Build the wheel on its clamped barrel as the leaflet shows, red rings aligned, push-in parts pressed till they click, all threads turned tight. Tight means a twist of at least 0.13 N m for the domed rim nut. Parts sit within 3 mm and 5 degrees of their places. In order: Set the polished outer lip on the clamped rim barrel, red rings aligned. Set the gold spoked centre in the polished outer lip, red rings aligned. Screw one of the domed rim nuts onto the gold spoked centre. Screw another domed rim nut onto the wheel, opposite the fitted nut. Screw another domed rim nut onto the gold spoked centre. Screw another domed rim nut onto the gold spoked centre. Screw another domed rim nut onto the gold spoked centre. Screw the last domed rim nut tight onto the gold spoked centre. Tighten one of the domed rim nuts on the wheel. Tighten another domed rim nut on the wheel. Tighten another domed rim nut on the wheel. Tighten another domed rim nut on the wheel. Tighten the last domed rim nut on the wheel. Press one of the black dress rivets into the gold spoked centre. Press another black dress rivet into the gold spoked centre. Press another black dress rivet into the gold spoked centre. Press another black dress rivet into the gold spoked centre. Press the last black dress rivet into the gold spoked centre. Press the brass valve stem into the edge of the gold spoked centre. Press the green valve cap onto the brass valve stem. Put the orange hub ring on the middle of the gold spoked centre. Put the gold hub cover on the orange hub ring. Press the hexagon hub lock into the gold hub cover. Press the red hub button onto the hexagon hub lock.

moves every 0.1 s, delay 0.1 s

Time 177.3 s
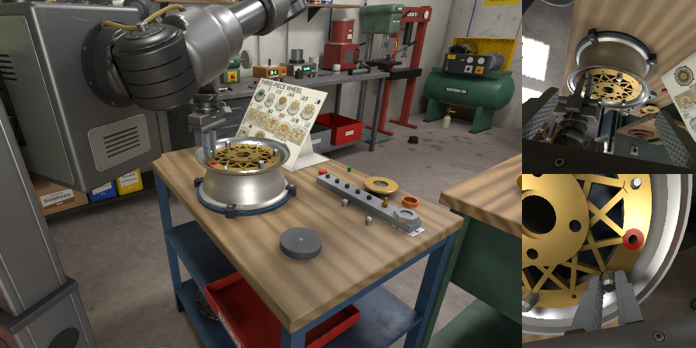C525 R460586470500600500442500418015e510485451 L433543518544577454572500569110e343492526

R500500500500562500500e501506501
R500500500500558500500
R500500500500538500500
R500500500500516500500
R500500500500503500500
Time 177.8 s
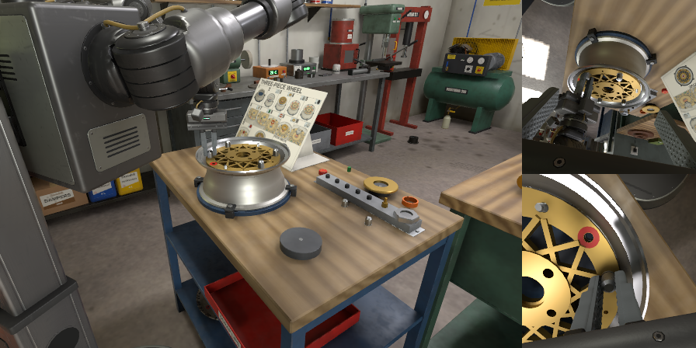C525 R460586470500600500400500490015e511488451 L433543518544577454572500569110e343492526

hold
hold
R500500500500500500510
R500500500500500500509
hold
hold
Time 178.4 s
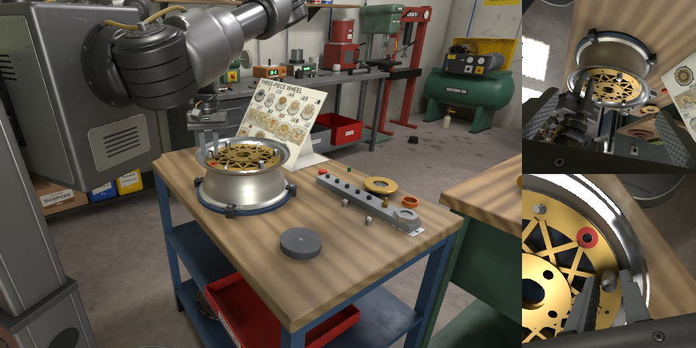C525 R460586470500600500400500491025e511488451 L433543518544577454572500569110e343492526

R500500500500487500500
R500500500500465500500e498495500
R500500500500447500500
R500500499500440500500
R500500499500439500500e498493499
